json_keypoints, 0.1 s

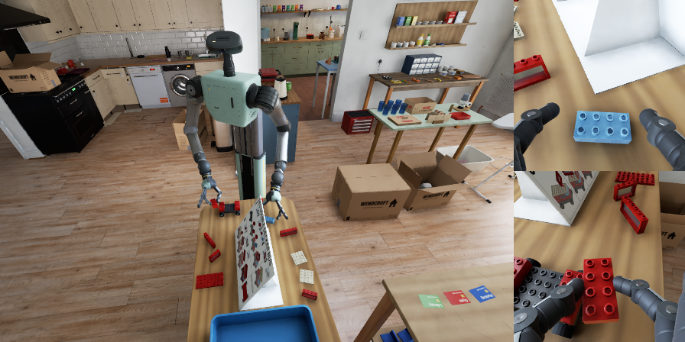R 410 52 892, 53 63 -57, 78 -62 5, 25, tips 0 -23 144, 23 89 140, 0 20 146, -23 89 140. L 317 381 847, 81 17 -56, 18 -98 -4, 82, tips 0 51 145, 23 -100 132, 0 -49 147, -23 -98 133. Base. Camera 1146 782 1883, -69 -40 -61, -48 88 -3
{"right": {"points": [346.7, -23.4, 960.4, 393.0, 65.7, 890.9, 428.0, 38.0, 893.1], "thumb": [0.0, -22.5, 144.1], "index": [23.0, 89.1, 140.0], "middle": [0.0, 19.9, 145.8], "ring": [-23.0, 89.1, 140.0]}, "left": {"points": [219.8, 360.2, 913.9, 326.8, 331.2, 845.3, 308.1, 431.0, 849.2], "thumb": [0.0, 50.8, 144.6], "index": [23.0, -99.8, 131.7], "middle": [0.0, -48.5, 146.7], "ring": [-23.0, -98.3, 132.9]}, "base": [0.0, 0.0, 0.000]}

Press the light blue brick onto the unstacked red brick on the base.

{"right": {"points": [323.7, 0.0, 962.5, 387.7, 75.8, 893.3, 408.1, 54.0, 894.8], "thumb": [0.0, 3.0, 132.6], "index": [23.0, 89.7, 139.6], "middle": [0.0, -18.2, 125.3], "ring": [-23.0, 89.7, 139.6]}, "left": {"points": [220.0, 360.2, 913.8, 327.0, 331.0, 845.1, 308.2, 431.3, 849.1], "thumb": [0.0, 50.4, 144.6], "index": [23.0, -103.2, 128.3], "middle": [0.0, -49.2, 146.5], "ring": [-23.0, -102.5, 128.9]}}
